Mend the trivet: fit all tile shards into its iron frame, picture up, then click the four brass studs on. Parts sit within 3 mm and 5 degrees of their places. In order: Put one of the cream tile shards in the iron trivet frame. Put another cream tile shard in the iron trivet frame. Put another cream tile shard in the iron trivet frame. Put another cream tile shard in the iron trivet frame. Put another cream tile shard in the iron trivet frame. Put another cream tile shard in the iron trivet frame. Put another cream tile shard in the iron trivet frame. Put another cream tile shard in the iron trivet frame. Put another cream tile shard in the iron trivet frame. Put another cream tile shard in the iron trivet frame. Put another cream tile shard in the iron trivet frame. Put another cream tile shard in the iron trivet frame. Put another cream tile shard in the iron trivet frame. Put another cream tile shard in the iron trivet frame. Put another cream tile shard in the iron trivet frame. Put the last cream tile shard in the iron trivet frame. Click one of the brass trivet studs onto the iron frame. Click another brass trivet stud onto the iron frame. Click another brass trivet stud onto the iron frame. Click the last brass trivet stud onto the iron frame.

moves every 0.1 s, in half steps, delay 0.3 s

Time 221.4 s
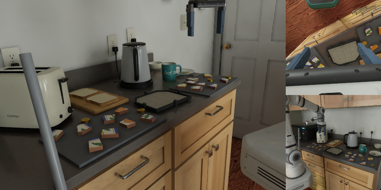C518 R551517452500600499411500454110e618438391

hold
B504500506
B513500521
B525501542
B535501560
R496500499 B539501572
R498500499 B536502574
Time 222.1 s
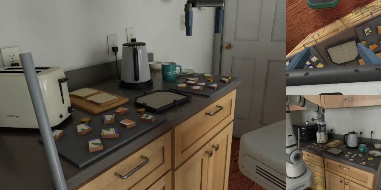C518 R546517454500600499412500452110e615438395

B528502566
B515503546
hold
R506498497
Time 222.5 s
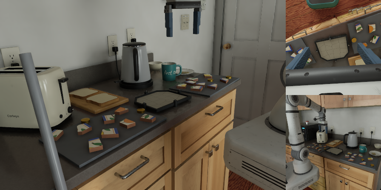C518 R529517455500600499420500440110e606438406

R504498498
hold
hold
hold
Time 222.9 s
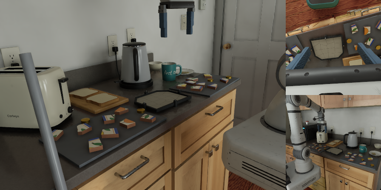C518 R528517453500600500422500437110e606438407

hold
hold
R491506497500494500500 B500500500
R480514492499486499500
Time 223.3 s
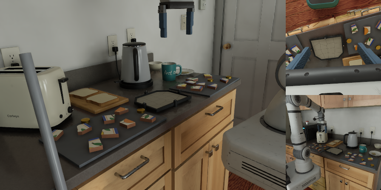C518 R527517453500600499422500437110e606438407

R451532481499468499500
R423548473500452500460
R402562464500438500460
R392568460500430500460
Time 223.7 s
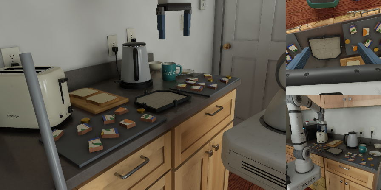C518 R523520452501600499430500429110e602438409

R389572457499428501460
R389572457500426503468
R389572457500426503500
R386572457500426503500
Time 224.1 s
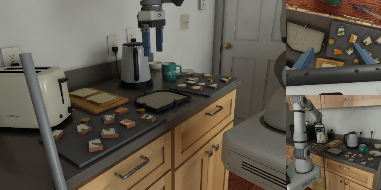C518 R502534444502600499469500405081e583441415

R386574457499428501500
R387574459499428501500
R387580459499426501500
R387588459500426503500
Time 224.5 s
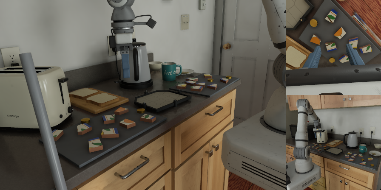C518 R479549435501600500520499402058e561449417

R394592460500432503500
R409584465500440503500
R436560477500458503500
R463534487499476501500
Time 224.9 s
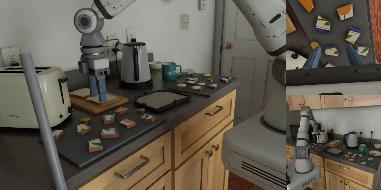C518 R457566427501600500565499424058e538463416

R484512496
hold
R499500501501500501500
hold
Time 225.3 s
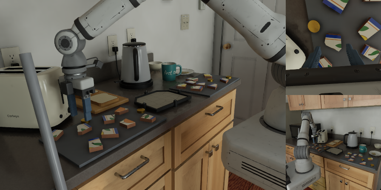C518 R448575423501600499579499439058e529472415

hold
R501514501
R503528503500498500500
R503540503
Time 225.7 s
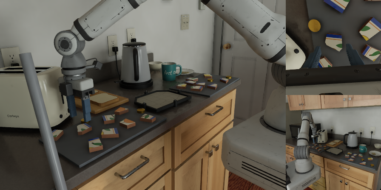C518 R448575423501600500579499439058e529472415

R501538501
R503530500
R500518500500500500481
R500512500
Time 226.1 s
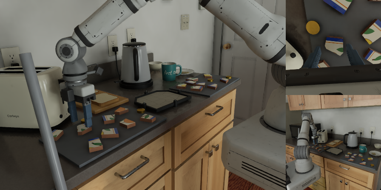C518 R448582424501600500580499440058e527475415

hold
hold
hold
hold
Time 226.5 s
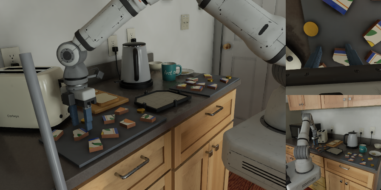C518 R448583424501600499580499440046e527475416

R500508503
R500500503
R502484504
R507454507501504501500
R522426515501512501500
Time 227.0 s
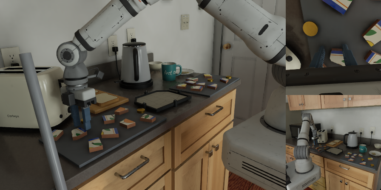C518 R449583424501600499580499440040e527475416

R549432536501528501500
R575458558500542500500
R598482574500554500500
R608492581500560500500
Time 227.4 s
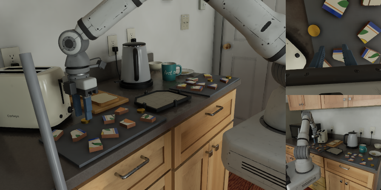C518 R453572427500600500574500433039e534467417

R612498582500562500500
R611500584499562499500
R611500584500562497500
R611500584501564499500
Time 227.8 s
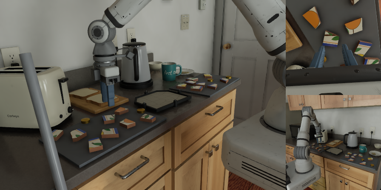C518 R474569443499600500541500409039e548457423

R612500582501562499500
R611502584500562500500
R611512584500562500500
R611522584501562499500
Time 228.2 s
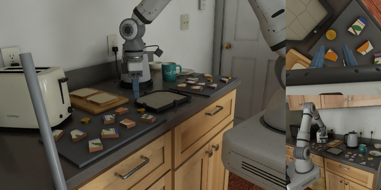C518 R497569460500600500498500400039e561450429

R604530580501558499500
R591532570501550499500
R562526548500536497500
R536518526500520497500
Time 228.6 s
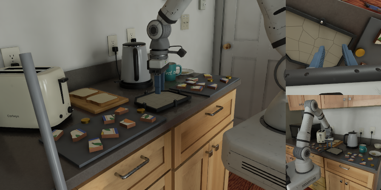C518 R519573476499600500456499410039e571448435

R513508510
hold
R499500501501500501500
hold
